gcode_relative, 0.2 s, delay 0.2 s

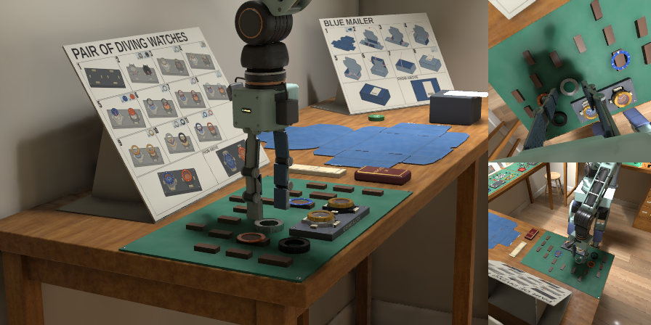R 545 80 46, -1 -1 -100, -28 -96 1, 57. Base. Camera 89 1231 399, 39 -89 -23, -92 -39 -2

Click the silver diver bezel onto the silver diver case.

G91 G1 X0.0 Y0.0 Z0.0 A-0.1 B0.1 C0.5 S56.9
